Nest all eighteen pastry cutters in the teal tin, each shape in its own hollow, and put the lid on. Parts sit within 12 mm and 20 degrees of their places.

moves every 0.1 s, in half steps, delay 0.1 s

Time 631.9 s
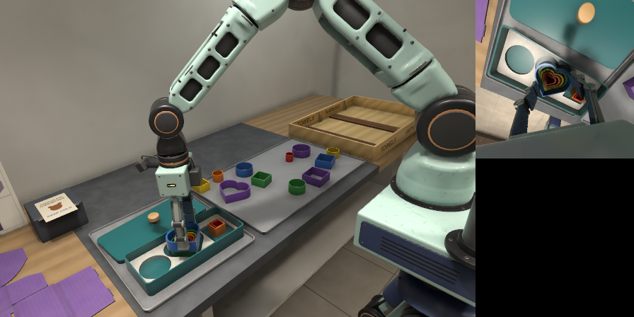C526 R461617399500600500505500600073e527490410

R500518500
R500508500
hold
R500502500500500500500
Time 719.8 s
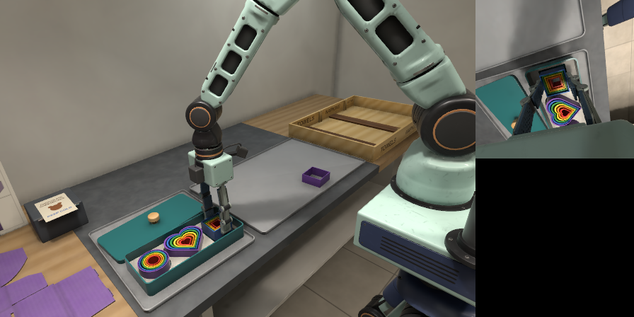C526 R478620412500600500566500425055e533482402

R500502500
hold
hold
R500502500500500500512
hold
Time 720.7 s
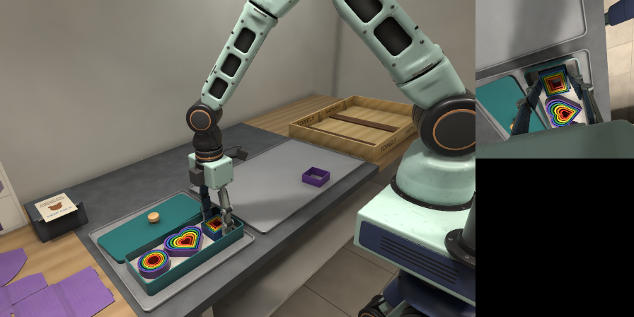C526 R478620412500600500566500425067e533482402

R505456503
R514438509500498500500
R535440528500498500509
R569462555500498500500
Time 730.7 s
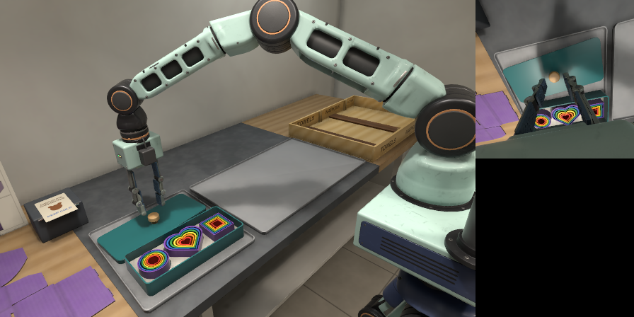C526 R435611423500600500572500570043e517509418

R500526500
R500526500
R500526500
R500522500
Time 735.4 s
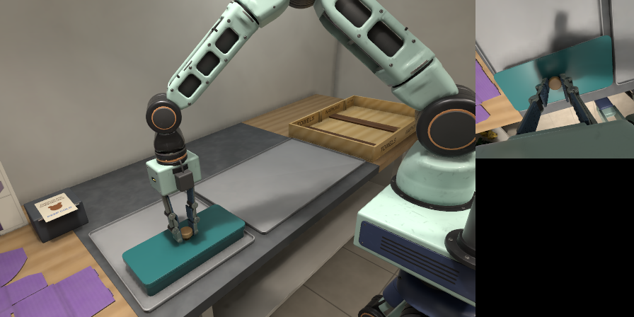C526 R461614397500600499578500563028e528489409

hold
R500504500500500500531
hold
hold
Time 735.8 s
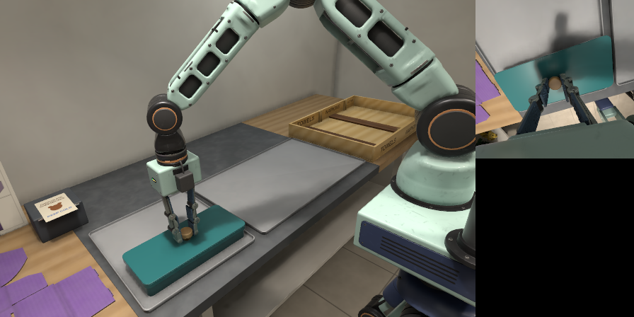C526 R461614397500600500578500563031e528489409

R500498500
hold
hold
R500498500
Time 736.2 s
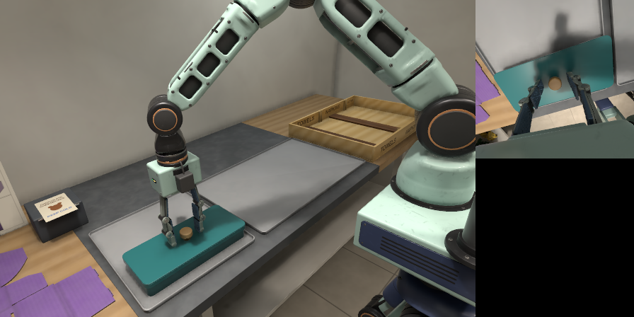C526 R461614397500600500578500563059e528489409

R500490500
R500476500
R500458500
R500442500
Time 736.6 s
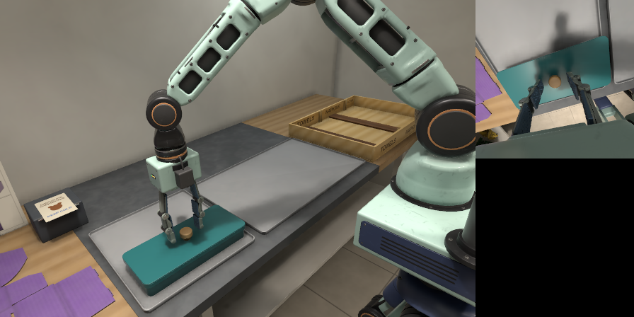C526 R461610397500600500578500563059e529488409

R504428500
R507418499
R520418496
R533426496
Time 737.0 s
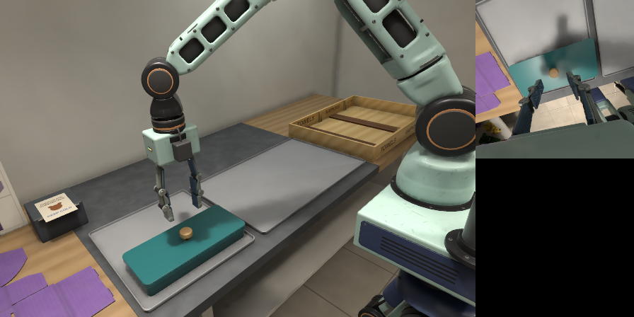C526 R462594397500600500578500563059e536481407

R542442496
R544458497
R537476498
R523488498
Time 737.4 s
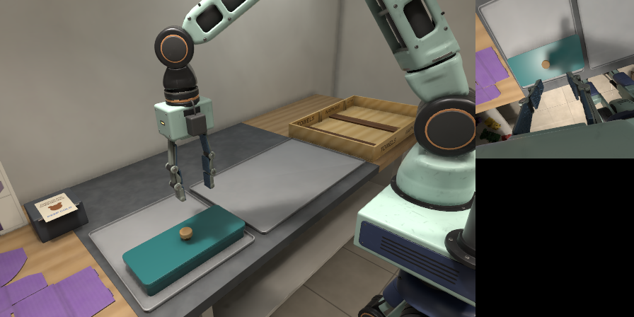C526 R471583396499600500578500563059e548472404

R510496498
R503500499
hold
R500500500
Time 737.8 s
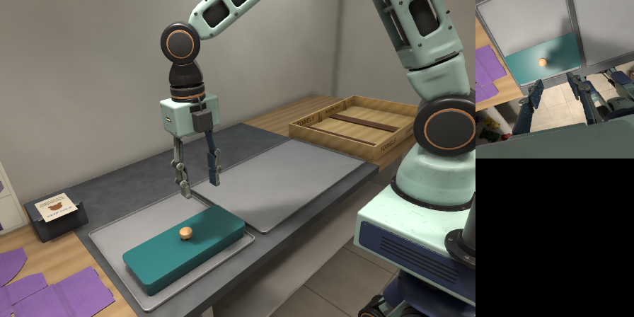C526 R473582396500600500578500563059e551471403

hold
hold
hold
hold
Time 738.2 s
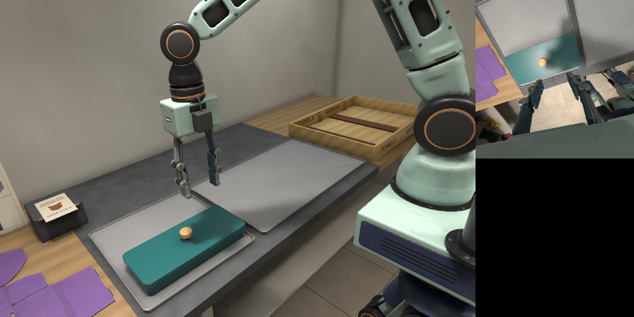C526 R473582396500600500578500563059e551471403

hold
hold
hold
hold
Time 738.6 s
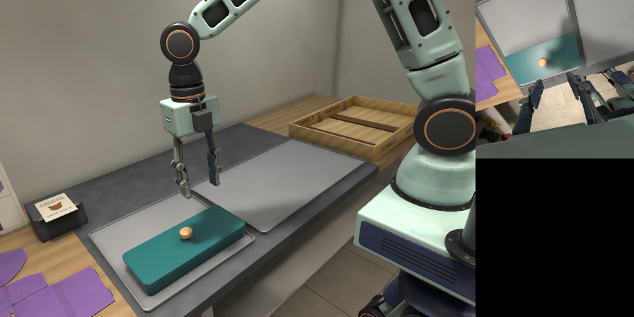C526 R473582396500600500578500563059e551471403

done
